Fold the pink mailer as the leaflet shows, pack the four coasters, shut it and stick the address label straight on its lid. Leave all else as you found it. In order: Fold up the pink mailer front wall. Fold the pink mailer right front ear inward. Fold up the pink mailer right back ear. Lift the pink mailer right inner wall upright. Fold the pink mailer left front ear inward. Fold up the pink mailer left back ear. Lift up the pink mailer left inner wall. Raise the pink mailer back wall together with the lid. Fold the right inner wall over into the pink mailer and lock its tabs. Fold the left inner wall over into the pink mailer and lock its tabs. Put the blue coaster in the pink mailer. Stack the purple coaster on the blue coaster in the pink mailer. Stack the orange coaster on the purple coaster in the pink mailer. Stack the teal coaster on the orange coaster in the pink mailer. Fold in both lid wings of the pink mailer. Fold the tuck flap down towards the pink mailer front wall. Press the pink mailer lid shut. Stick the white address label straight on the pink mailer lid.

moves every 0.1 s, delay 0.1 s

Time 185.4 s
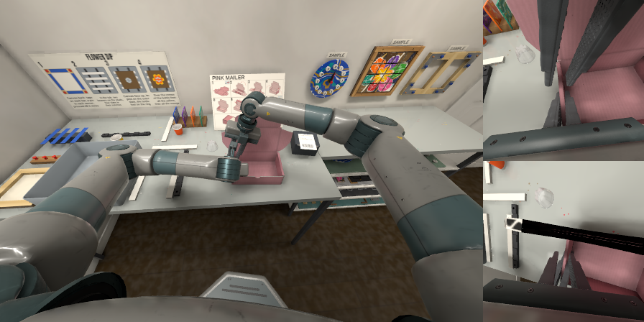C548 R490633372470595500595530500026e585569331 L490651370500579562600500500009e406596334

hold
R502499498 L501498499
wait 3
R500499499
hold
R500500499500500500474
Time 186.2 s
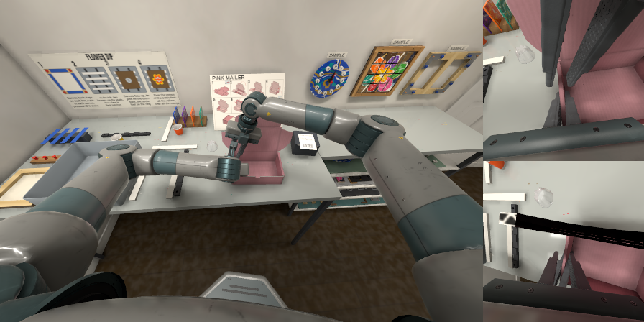C548 R490633372470595500595530500026e585569331 L490651370500579562600500500009e406596334

R500502499
R501504499
R501505499501499500500
R501507499 L500500498
R502509498 L500502497
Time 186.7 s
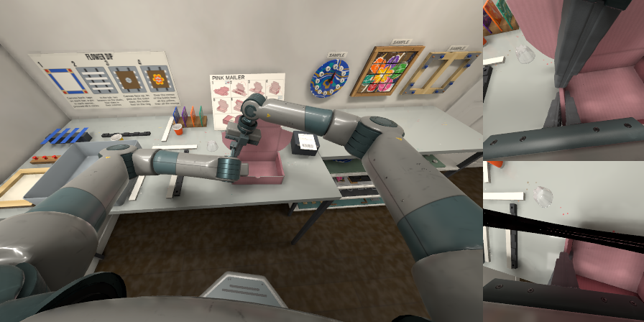C548 R490635372470595500595530500000e585570331 L490651370500579562600500500009e406596334

R503512499 L500504496
R503513499 L500506496
R504516499 L500507496
R505520499 L500509495
R506523499 L500510494
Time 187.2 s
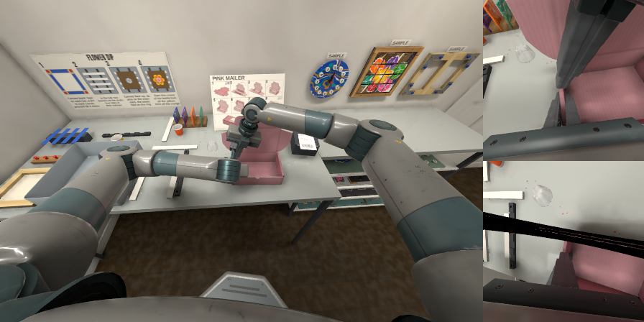C548 R490638373468595500595532501000e586573331 L490652371500578562600500500009e406597335

hold
L500508495499500500505
L500503498
L500500499
L500499499498500500500
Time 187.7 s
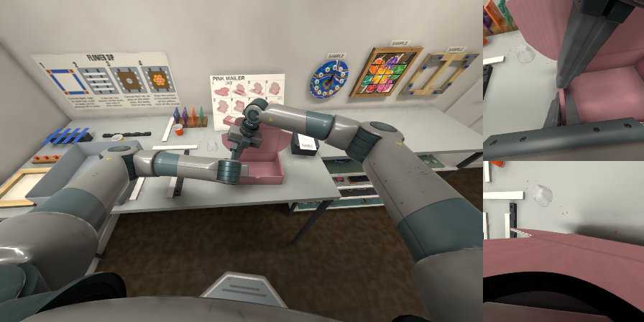C548 R491638373466594500594534501000e587574331 L490652371499578563600500500009e406597335

hold
R505521499
hold
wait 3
R503507499 L500499499498500500521
R504493499
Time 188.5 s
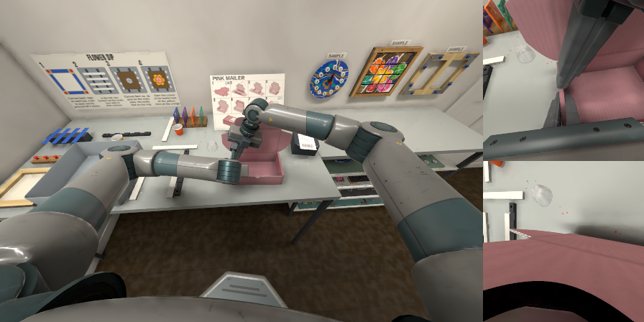C548 R491638373467594500594533501000e587574331 L490652371499578563600500500009e406597335

R513479497501500497500
R526466495502500498500 L501499499
R543462491504500499500 L501498498
R556466489504500500500 L501496499499500500500
R564471487504500500500 L500485502492500500500
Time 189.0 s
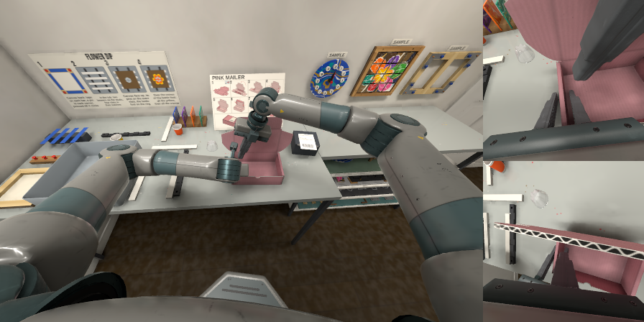C548 R501628370470595503595530501000e594567329 L490651370499579562600500500030e406597334

R567474486503501500500 L499472505484500499500
R568478484502501500500 L496456505479500496500
R568482481501502500500 L491448501478499492500
R568485478501503501500e557493459 L482449494479492486500
R567487475501503501500e555494455 L473458488480483482500
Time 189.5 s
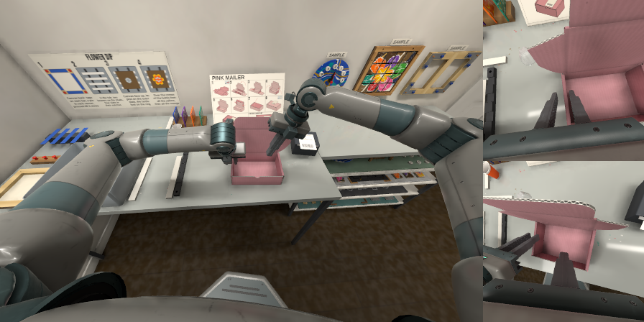C548 R530618364469595508595531501000e620562316 L488636371504591540600495502030e402585337

R567489475500504501500e552495452 L467471484481475481500
R567490475500504501500e549495449 L465481483482471481500
R567490475500504501500e545494447 L465487483482469482500
R568490475500503500500 L464488483482469483500
R567489475500503500500 L465487483482469483500
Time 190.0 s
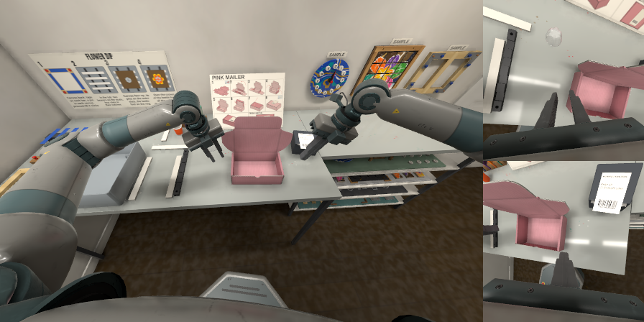C548 R560612353467594511594533496000e645558293 L474624365520596518586474544030e384581329

R563490476500503500500 L465487484482469483500
R544493483 L465487484482468483500
R522497491500501500500 L465487485482468483500
L465486486482468483500
L467487488483471483500
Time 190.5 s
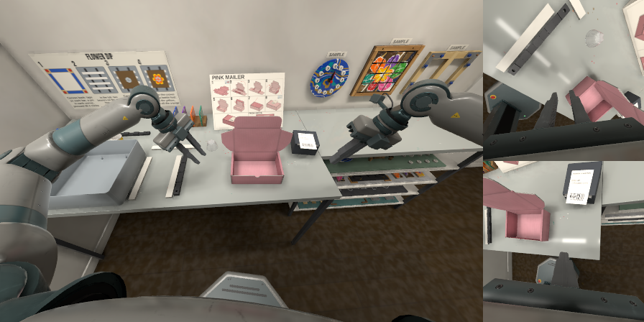C548 R580609346467594512594534493000e657557273 L458618359540592507546474585030e364581313

L477490491489480488500
L489495495495490494500
R500499499
hold
hold
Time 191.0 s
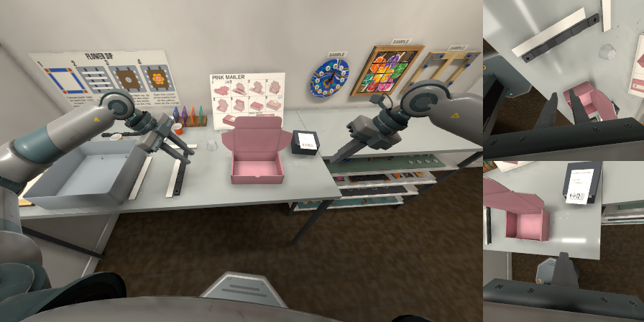C548 R581609346467594512594534493000e657557273 L451615356550586506522481596030e354578301

hold
hold
L499499498
R499499499
hold
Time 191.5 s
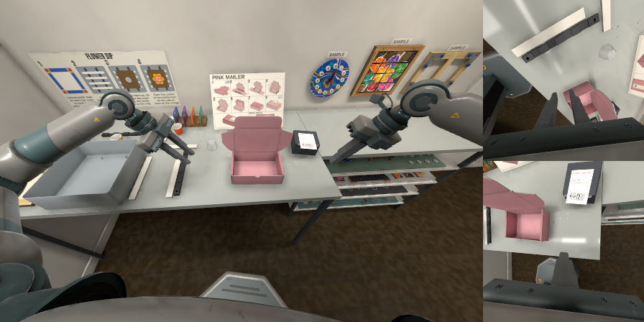C548 R580609346467594512594534493000e657557273 L451615356550587506522481596030e354578301

hold
B500503498
B500510493
L499500499 B499521484
B499533476
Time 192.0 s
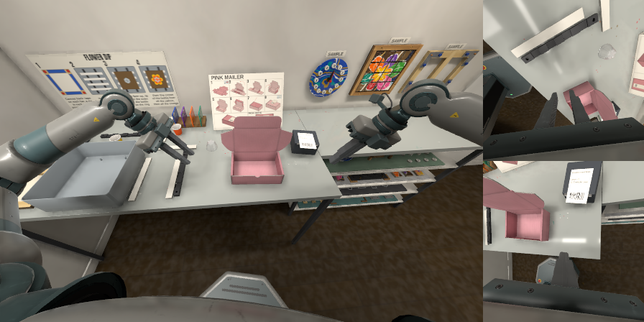C548 R580609346467594512594534493000e656557275 L450615356550587506522481596030e353578299

B500543468
B500551462
B500558457
R500500499 B501562454
B501565451
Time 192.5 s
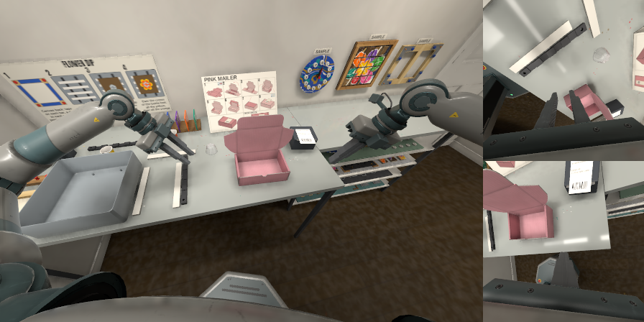C548 R580609346467594512594534493000e659557276 L451615356550587506522481596030e355578298

B501566450
B501565451
B501562454
B500557457
B500551462
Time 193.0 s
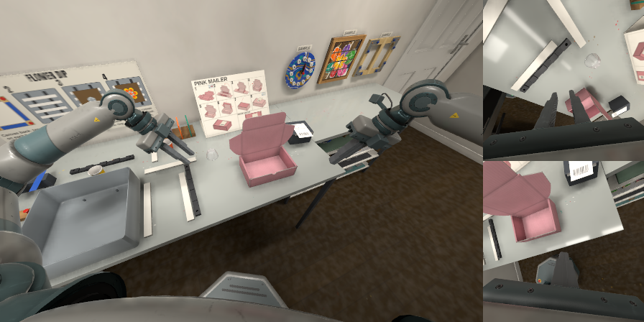C548 R580609346467594512594534493000e660557276 L451616356550586505522481596030e356578298

B500542468
B500532476
B500521484
B500511492
hold
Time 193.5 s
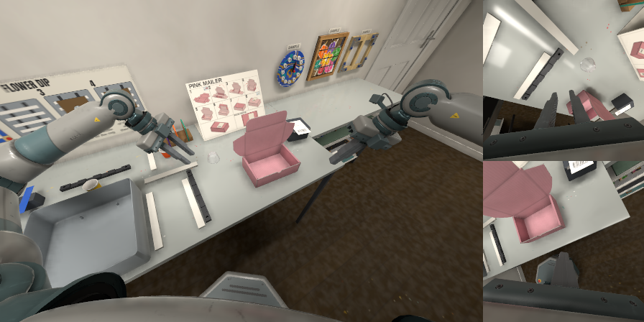C548 R581609346468594512594533493000e658557274 L451616356550586505522481596030e355578300

hold
hold
hold
hold
L476499508499493496540
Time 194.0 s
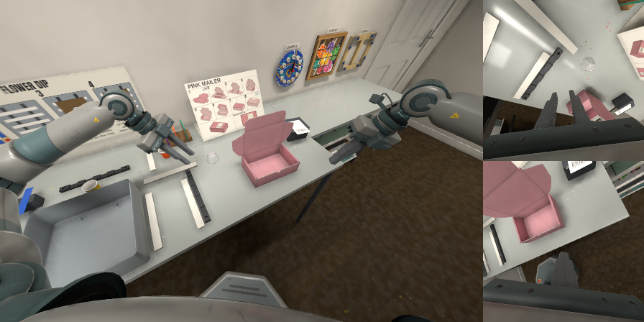C548 R580609346467594512594534493000e657557273 L451615356550587506522481596030e353578300

L454497517497487492540
L436497524496482489540
L432496525496481488540
L431497527497480488536
L432496529497480489500
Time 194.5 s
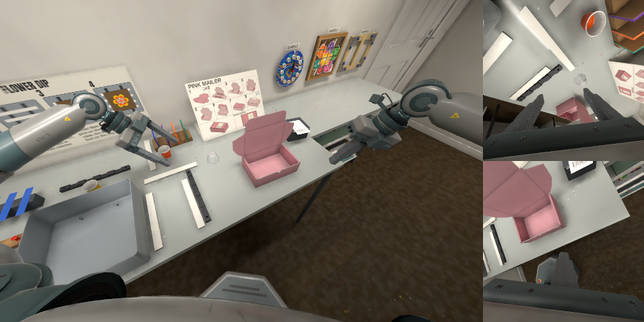C548 R580609346467594512594534493000e657557274 L430615365559580513500485599108e345574287

L435497533497481489500
L437497537497483490500
L441498544497484491500
L446498549497486492500
L451498554498487493500
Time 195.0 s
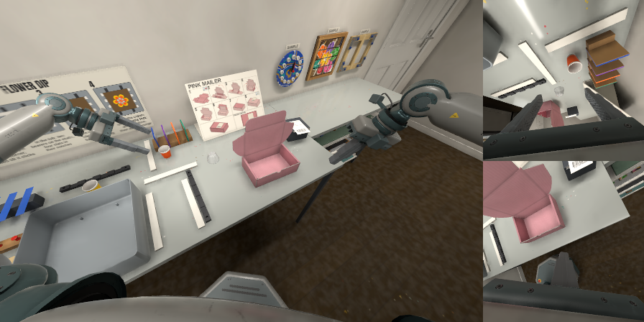C548 R580609346467594512594534493000e657557274 L401614382566570526471492595108e341570280

L455499557498488494500
L460503557498489495500
L464510554498490495500
L478528542499493497500
L492546528500495499500
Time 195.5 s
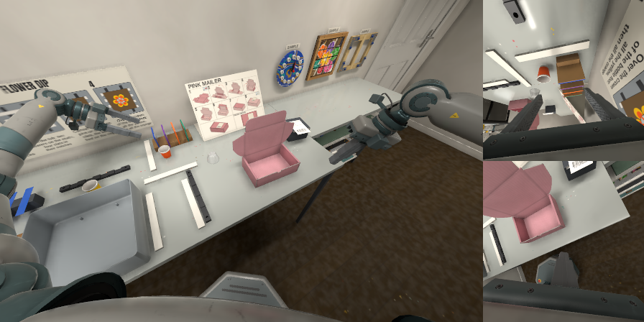C548 R580609346467594512594534493000e657557273 L382616406568564534455500589108e352578297

L502543514500498500500
L504526505
hold
hold
hold
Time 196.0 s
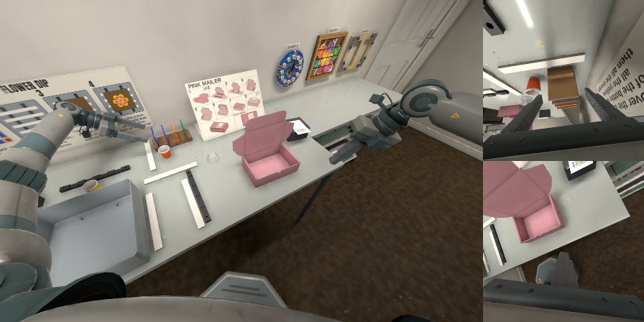C548 R580609346467594512594534493000e657557273 L381629411568564536453500588108e359583305

L501499499
hold
hold
L503498499
hold
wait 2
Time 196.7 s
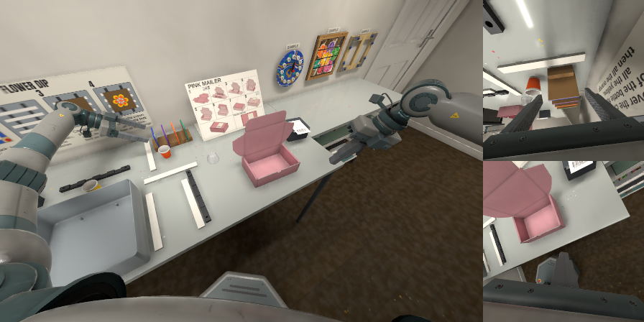C548 R580609346467594512594534493000e657557273 L382629411568564536453500588108e359583305

Re499496501 L510507503e508500506
L518514507e512505509
L523519510500500501500
L521518509
L514510506
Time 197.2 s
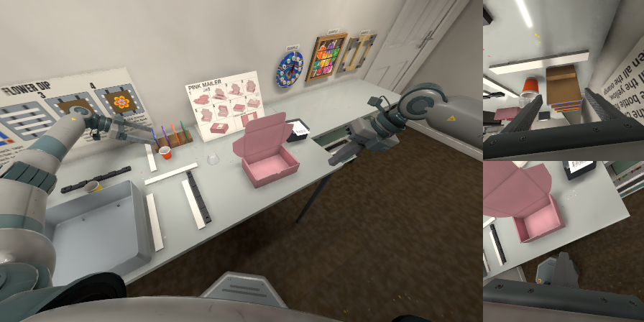C548 R580611346467594512594534493000e657557273 L387636414568564536453500588108e361586307

hold
hold
hold
hold
L500499499500500500475
hold
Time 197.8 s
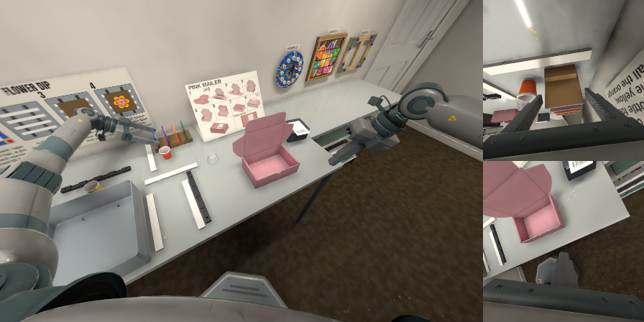C548 R580611346467594512594534493000e657557273 L390638415567565536453500588108e363588308

L501498499
hold
hold
L500498498500500500492
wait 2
L501497499
hold
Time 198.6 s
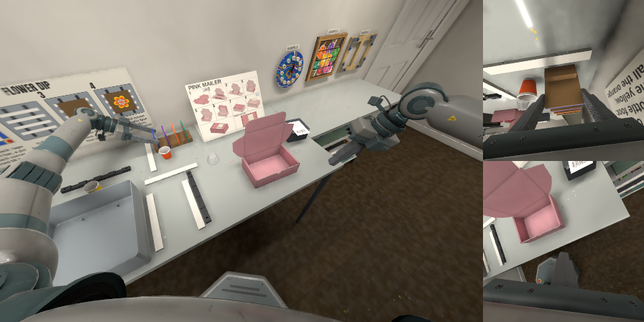C548 R580611346467594512594534493000e657557273 L390637415567565536453500588089e363588308

L501496499
L500492498
L500484498
L500468499
L502454496
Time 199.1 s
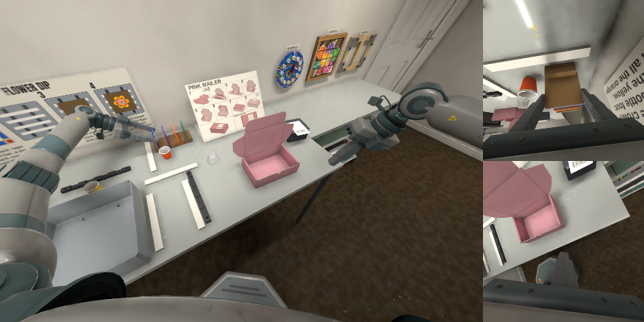C548 R580611346467594512594534493000e657557273 L390634415567565536453500588089e362587307

L511452484501503501500
L520460468502506503500
L531475452502509505500
L537487442502511506500
L542495436502513506500
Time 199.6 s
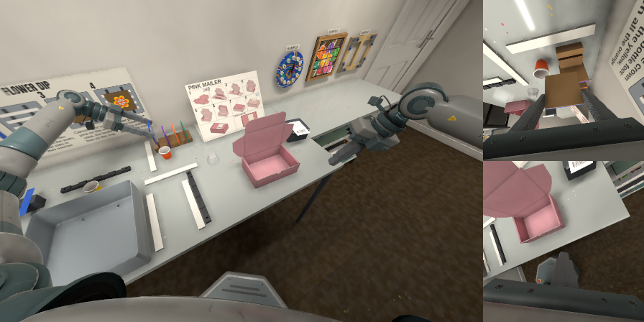C548 R580611346467594512594534493000e657557273 L397618404566567533459496591089e353580299

L545498436502514506500
L549499439503516508500
L553500443503517509500
L558501449503519510500
L562501455503520511500
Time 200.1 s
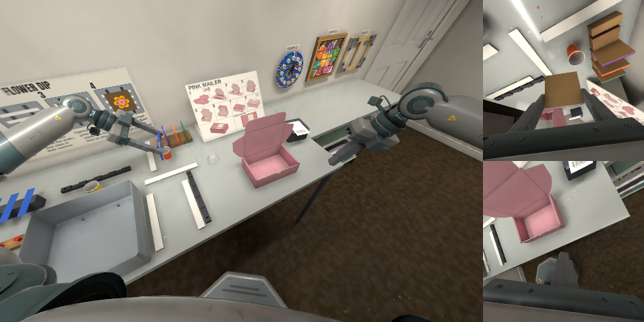C548 R580611346467594512594534493000e657557273 L418617378563574522481488597089e344575285

L564500460504521512500
L565500463504522512500
L565500464504522513500
L565500465504522513500e532513547
L565500466504521513500
